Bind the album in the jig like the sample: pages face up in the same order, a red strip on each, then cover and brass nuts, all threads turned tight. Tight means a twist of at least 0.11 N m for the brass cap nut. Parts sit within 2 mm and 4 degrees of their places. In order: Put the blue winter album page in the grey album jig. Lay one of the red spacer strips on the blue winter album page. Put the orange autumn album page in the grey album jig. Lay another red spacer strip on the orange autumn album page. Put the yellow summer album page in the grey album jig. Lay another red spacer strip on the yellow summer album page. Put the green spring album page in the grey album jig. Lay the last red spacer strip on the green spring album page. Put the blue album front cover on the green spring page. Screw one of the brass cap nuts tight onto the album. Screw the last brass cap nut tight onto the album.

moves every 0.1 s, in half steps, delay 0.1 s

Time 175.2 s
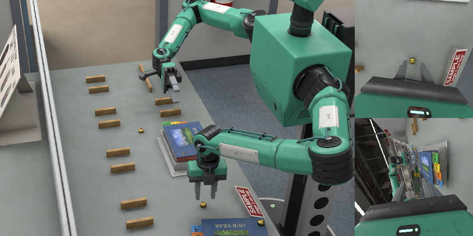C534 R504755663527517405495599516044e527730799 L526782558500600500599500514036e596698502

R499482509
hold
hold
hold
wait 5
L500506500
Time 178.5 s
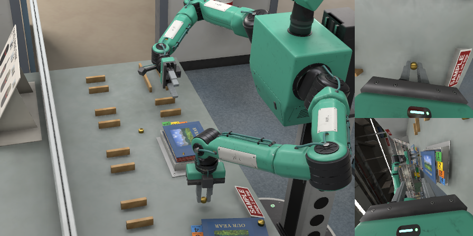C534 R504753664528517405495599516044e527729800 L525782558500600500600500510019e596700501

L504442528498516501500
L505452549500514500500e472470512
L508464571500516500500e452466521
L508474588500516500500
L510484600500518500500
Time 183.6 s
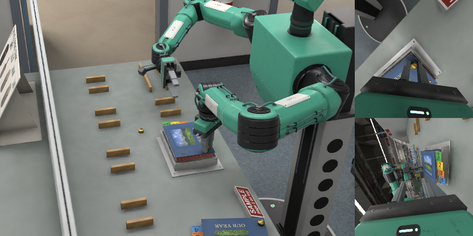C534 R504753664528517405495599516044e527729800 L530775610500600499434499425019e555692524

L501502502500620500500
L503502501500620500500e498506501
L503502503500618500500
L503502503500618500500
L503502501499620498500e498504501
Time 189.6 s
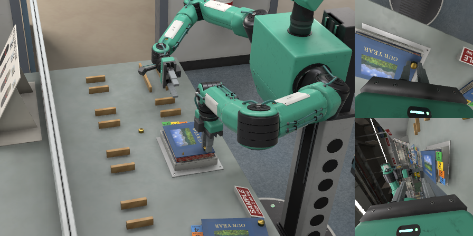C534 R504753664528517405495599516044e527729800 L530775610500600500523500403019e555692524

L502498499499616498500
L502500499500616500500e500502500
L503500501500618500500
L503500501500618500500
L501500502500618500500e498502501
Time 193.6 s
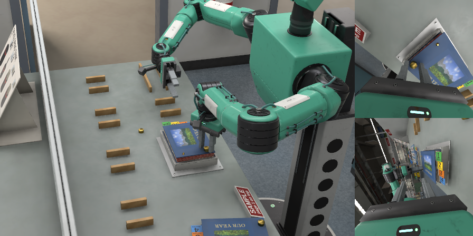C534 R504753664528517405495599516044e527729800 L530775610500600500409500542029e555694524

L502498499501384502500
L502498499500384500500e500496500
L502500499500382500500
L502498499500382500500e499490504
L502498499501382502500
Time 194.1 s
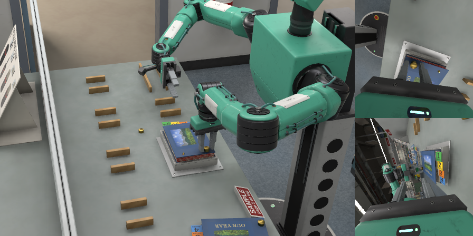C534 R504753664528517405495599516044e527729800 L530775610500600499414500449029e554693524

L502498499501382502500
L504498499500384500500e499498503
L504498499500384500500
L502498499501382502500
L502500499501382502500e500498500
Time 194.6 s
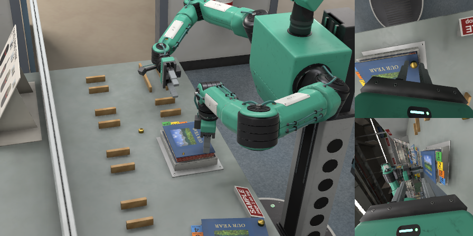C534 R504753664528517405495599516044e527729800 L530775610500600499514500401029e555692524

L502498499500384500500
L503498501500384500500e499490503
L503500501501382502500
L502498499501390502471
L504498499500430500500
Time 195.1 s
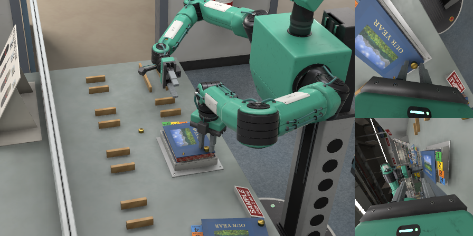C534 R504753664528517405495599516044e527729800 L530775610500600499593500463029e554690525

L504498499500474500500
hold
L502500499500508500500
L502500499500548500500e499500498
L502500499500590500500
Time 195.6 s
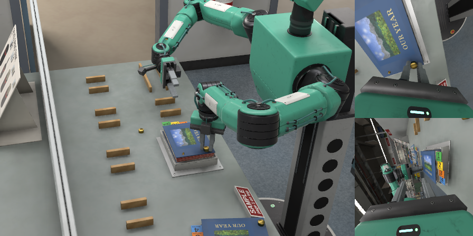C534 R504753664528517405495599516044e527729800 L530775610500600499595500469019e554690525

L502500499500612500500e500500500
L502500499500616500500
L502500499499618498500
L502500499499618498500e499508496
L502500499500618500500
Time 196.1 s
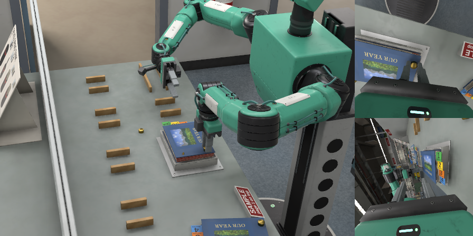C534 R504753664528517405495599516044e527729800 L530775610500600500523500403019e555691524

L502500499500618500500e499504498
L502500499500616500500
L502500499500616500500
L503500501500618500500e499502503
L503500501499618498500
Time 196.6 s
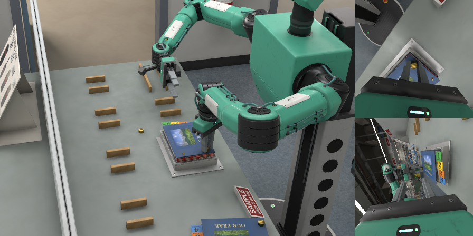C534 R504753664528517405495599516044e527729800 L530775610500600500425499433019e555692524

L503500501499618498500
L503500501500618500500e499508498
L503500501502616499500
L503500501502616499500e501504497
L503500501500618500500
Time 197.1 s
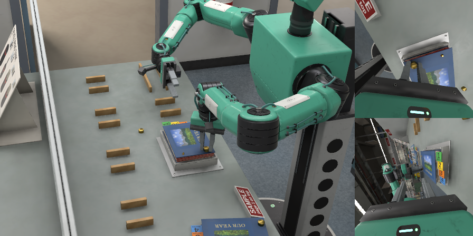C534 R504753664528517405495599516044e527729800 L530775610500600500410500543019e555693524

L503500501499618498500
L503500501499618498500e497508499
L504500501502616499500
L504500501500616500500e500502500
L504500501500618500500
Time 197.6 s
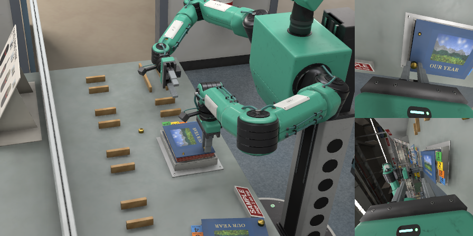C534 R504753664528517405495599516044e527729800 L530775610500600500484500599019e555694523

L502500499499618498500e499502498
L502500499499618498500
L502500499500618500500e500504500
L502500499502608499500
L502500499500568500500
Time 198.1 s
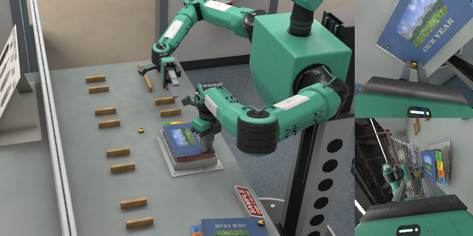C534 R504753664528517405495599516044e527729800 L530775610500600499579501561019e554695524

L502500499500526500500
hold
hold
L502500499500500500510
hold
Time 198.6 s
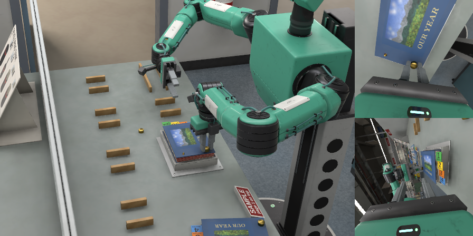C534 R504753664528517405495599516044e527729800 L530775610500600499590500543020e555695523

hold
hold
L504498499500492500500
L504498499500452500500e500496500
L502498499501410502500
L502498499501388502500e500498500
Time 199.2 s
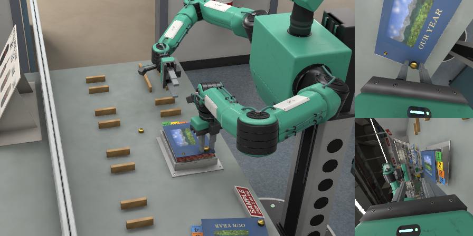C534 R504753664528517405495599516044e527729800 L530775610500600499578500563029e554695524

L502500499500384500500
L502498499500382500500e499496503
L502498499501382502500
L502498499501382502500e502496499
L504500499500382500500
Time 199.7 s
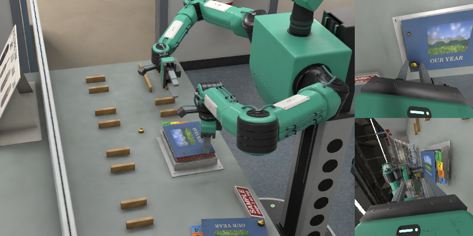C534 R504753664528517405495599516044e527729800 L530775610500600500482500598029e555694523

L504498499500384500500e499496503
L502498499500384500500
L502498499500384500500e499496503
L502500499500382500500
L502500499501382502500
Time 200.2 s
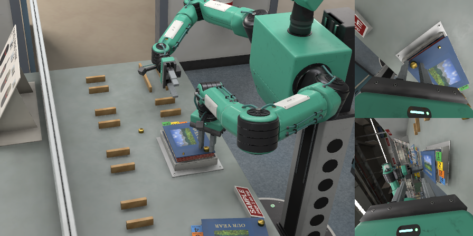C534 R504753664528517405495599516044e527729800 L530775610500600500405500532029e555693524

L504498499501382502500e501498502
L504498499500384500500
L502498499500384500500e498494505
L502498499500382500500
L502498499500382500500e499496503
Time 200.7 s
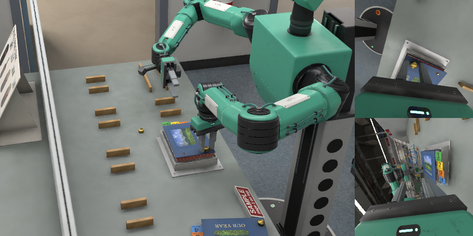C534 R504753664528517405495599516044e527729800 L530775610500600500427500432029e555692524

L502498499500382500500
L502498499500384500500e499492504
L504498499501384502500
L502498499501382502500
L502500499500382500500e498500501
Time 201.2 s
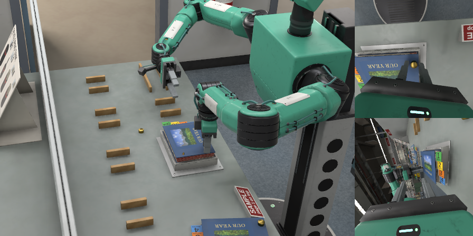C534 R504753664528517405495599516044e527729800 L530775610500600500525500403029e555691524

L502500499500384500500
L502498499501384502500e499492504
L504498499501390502471
L504498499500430500500
L502498499500474500500
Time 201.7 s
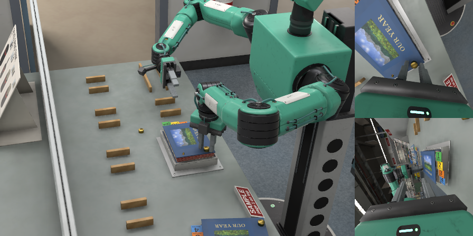C534 R504753664528517405495599516044e527729800 L530775610500600500593500463019e555690525

hold
L502498499500508500500
L502500499500548500500
L502500499500592500500e499504498
L502500499500612500500
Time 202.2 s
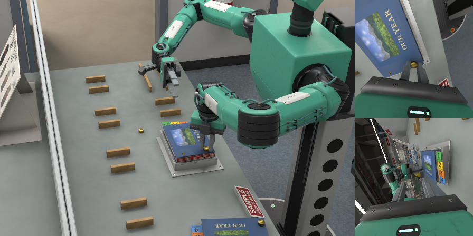C534 R504753664528517405495599516044e527729800 L530775610500600500588500453019e555690525

L502500499500616500500e500504500
L502500499500618500500
L502500499499618498500
L502500499499618498500e497506499
L502500499500616500500
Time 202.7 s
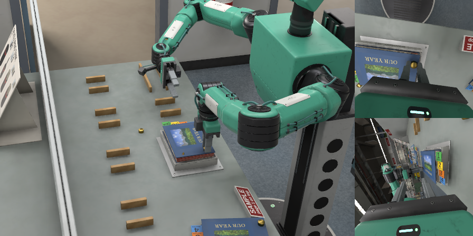C534 R504753664528517405495599516044e527729800 L530775610500600500512500401019e555692524

L502500499500616500500e498502501
L502500499500618500500
L502500499500618500500
L502500499500616500500e500504500
L503500501500616500500
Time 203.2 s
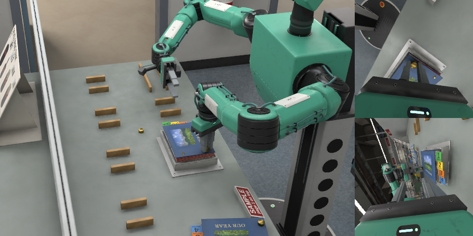C534 R504753664528517405495599516044e527729800 L530775610500600500419500442019e555693524

L503500501500618500500
L502500499499618498500e498504501
L502500499499618498500
L502500499500618500500e500502500
L503500501502618499500
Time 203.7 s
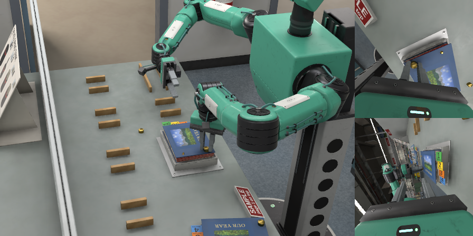C534 R504753664528517405495599516044e527729800 L530775610500600499415500553019e555694524

L503500501500616500500
L502500499500616500500e500502500
L502500499500618500500
L502500499499618498500
L502500499499618498500e497506499
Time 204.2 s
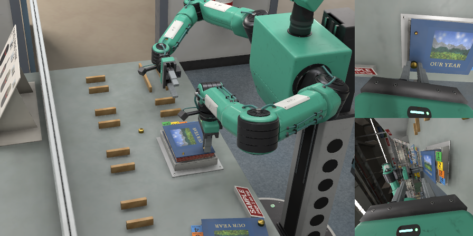C534 R504753664528517405495599516044e527729800 L530775610500600500506500600019e555695523

L502500499500616500500
L502500499500616500500e500500500
L502500499500610500500
L502500499500570500500
L502500499500526500500
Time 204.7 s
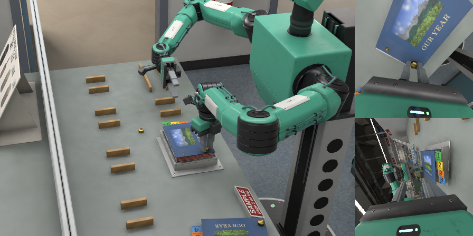C534 R504753664528517405495599516044e527729800 L530775610500600499584501554019e555695524

hold
hold
L502500499502500499510
hold
L502500499500500500500
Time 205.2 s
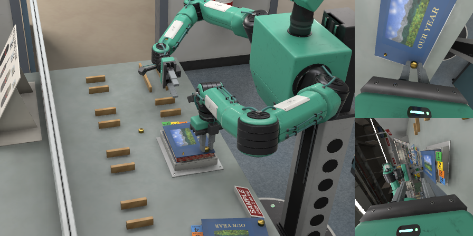C534 R504753664528517405495599516044e527729800 L530775610500600500590500543028e555695523

hold
L504498499500492500500
L504498499500452500500
L502498499500410500500e499494503
L502498499501388502500
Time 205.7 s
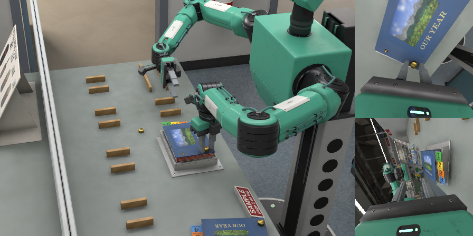C534 R504753664528517405495599516044e527729800 L530775610500600500578500563029e555696523

L502498499501382502500
L504500501500382500500e498498501
L502500499500384500500
L502498499498384501500
L502498499500382500500e499498503
